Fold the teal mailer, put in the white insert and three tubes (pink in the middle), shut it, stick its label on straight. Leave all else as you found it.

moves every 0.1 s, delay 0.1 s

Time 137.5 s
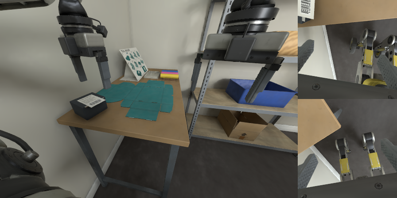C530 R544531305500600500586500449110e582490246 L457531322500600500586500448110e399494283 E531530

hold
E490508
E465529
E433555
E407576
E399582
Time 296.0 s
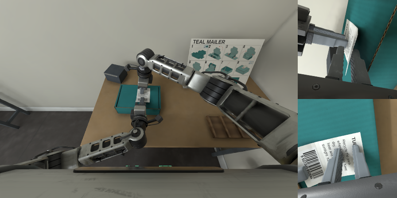C555 R489615342487599501504500600019e555563299 L492610325504526597499597474014e421597249 E500555

L498495484
R501499499 L499494477
R500492498 L499493476
R500486490 L487493486496500500500
R499485478 L468492501490500500500
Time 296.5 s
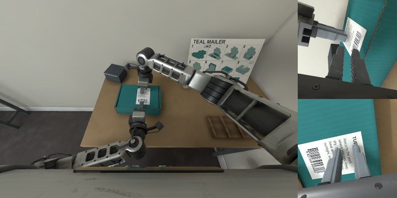C555 R489612340486599500504500600019e556562299 L489607315504528596499596472014e417597244 E500555

R499492470 L456492513486500501500
R499500469 L453492516485500501540
R500507477500500500500 L452493518485500501540
R499512488 L451495521485500500525
R499513496 L450496524484500500500
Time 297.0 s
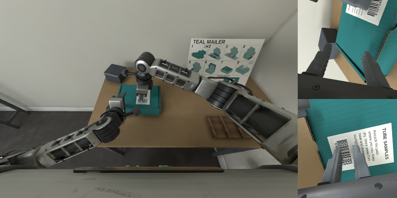C555 R489613327486599501504500600019e561567296 L464603324504553585497585447056e397584248 E500555

R500510499 L449497526484500500500
R500507500 L449497526484500500500
R500506500 L449497525484499500500
R500504500 L462498519488499500500
L483499509
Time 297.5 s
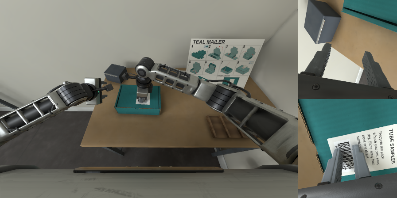C555 R489616327486599501504500600019e561568296 L439602337503573568497568427056e382565253 E500555

L497501501
hold
hold
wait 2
L501503500
hold
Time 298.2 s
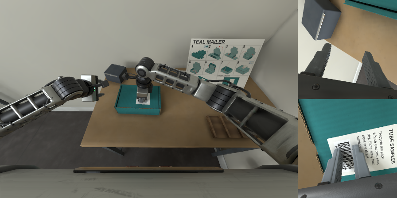C555 R489616327486599501504500600019e561568296 L438602337503574567497567426056e382565253 E500555

hold
R501502500499500500525
R506488499
R514473497500500500540
R525467495500500500522
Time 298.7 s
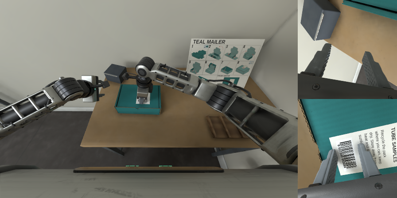C555 R491612327487599500504500600057e564567296 L438602337503574567497567426056e382565253 E500555

R535472493
R543478491
R548482490
R550483489e546490486
R550483489
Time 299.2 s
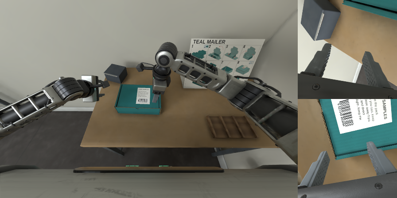C555 R512599322486599501504500600066e585563292 L438602337503574567497567426056e382565253 E500555

R550483489
R547485490
R530490494
hold
R500500500
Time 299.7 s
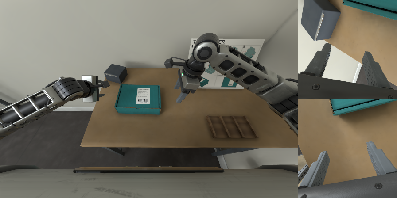C555 R533592318486599501504500600066e601558284 L438602337503574567497567426056e382565253 E500555

hold
hold
hold
hold
hold
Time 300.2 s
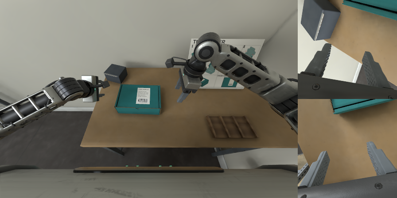C555 R533592318487599500504500600066e601558284 L438602337503574567497567426056e382565253 E500555

hold
hold
hold
hold
hold
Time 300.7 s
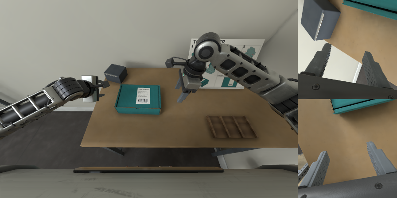C555 R533592318487599500504500600066e601558284 L438602337503574567497567426056e382565253 E500555

done
